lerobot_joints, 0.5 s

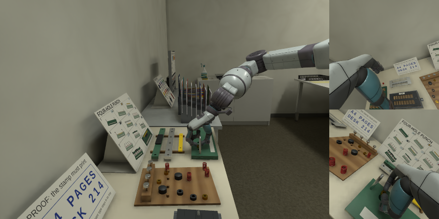R joints 99 75 -96 119 39 -51 65, 651 -364 41, 1 0 -100, 100 -2 1, 2, tips 24 41 134, 27 72 136, 9 56 79. L joints 136 41 -72 100 76 -102 61, 724 149 590, 0 0 -100, -99 -12 0, 119, tips 22 14 152, 30 -130 154, 6 -130 154. Torso joints 452. Camera 868 541 479, -7 -96 -26, -100 8 -4
{"right_j1.pos": 99.0, "right_j2.pos": 74.8, "right_j3.pos": -96.1, "right_j4.pos": 118.9, "right_j5.pos": 39.2, "right_j6.pos": -51.1, "right_j7.pos": 65.5, "right_grip.pos": 2, "right_thumb_x.pos": 24.4, "right_thumb_y.pos": 41.0, "right_thumb_z.pos": 133.9, "right_index_x.pos": 26.9, "right_index_y.pos": 71.7, "right_index_z.pos": 135.9, "right_middle_x.pos": 8.5, "right_middle_y.pos": 55.5, "right_middle_z.pos": 79.0, "left_j1.pos": 136.3, "left_j2.pos": 40.8, "left_j3.pos": -71.8, "left_j4.pos": 99.6, "left_j5.pos": 76.4, "left_j6.pos": -102.5, "left_j7.pos": 60.8, "left_grip.pos": 100, "left_thumb_x.pos": 21.5, "left_thumb_y.pos": 13.6, "left_thumb_z.pos": 151.9, "left_index_x.pos": 29.9, "left_index_y.pos": -129.6, "left_index_z.pos": 153.6, "left_middle_x.pos": 5.8, "left_middle_y.pos": -130.1, "left_middle_z.pos": 154.5, "t1.pos": 451.6}

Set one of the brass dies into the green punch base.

{"right_j1.pos": 97.2, "right_j2.pos": 77.6, "right_j3.pos": -95.7, "right_j4.pos": 116.6, "right_j5.pos": 45.5, "right_j6.pos": -40.3, "right_j7.pos": 63.9, "right_grip.pos": 0, "right_thumb_x.pos": 25.4, "right_thumb_y.pos": 51.0, "right_thumb_z.pos": 128.9, "right_index_x.pos": 28.4, "right_index_y.pos": 62.8, "right_index_z.pos": 131.0, "right_middle_x.pos": 8.5, "right_middle_y.pos": 55.6, "right_middle_z.pos": 78.9, "left_j1.pos": 136.3, "left_j2.pos": 40.8, "left_j3.pos": -71.8, "left_j4.pos": 99.6, "left_j5.pos": 76.4, "left_j6.pos": -102.5, "left_j7.pos": 60.8, "left_grip.pos": 100, "left_thumb_x.pos": 21.5, "left_thumb_y.pos": 13.6, "left_thumb_z.pos": 151.9, "left_index_x.pos": 29.9, "left_index_y.pos": -129.6, "left_index_z.pos": 153.6, "left_middle_x.pos": 5.8, "left_middle_y.pos": -130.1, "left_middle_z.pos": 154.5, "t1.pos": 451.5}
